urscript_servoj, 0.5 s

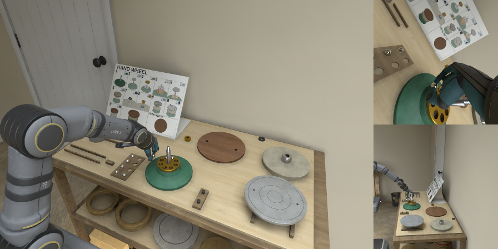R joints 8 14 3 115 10 14 -27, 526 -27 85, 3 -14 -99, 98 18 1, 5, tips 14 26 90, 15 49 92, 6 38 53. Torso joints 450. Base. Camera -71 -422 701, 77 33 -55, 41 -91 2
servoj([0.1382, 0.2384, 0.0498, 2.0010, 0.1828, 0.2425, -0.4798])
rq_move(239)
set_thumb([0.014, 0.026, 0.090])
set_index([0.015, 0.049, 0.092])
set_middle([0.006, 0.038, 0.053])
set_torso([0.450])
set_base([0.000, 0.000, 0.0000])

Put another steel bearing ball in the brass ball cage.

servoj([0.4976, 0.3587, 0.3373, 1.9133, 0.4207, 0.2886, -1.0385])
rq_move(255)
set_thumb([0.015, 0.031, 0.088])
set_index([0.016, 0.044, 0.089])
set_base([0.000, 0.000, -0.0004])
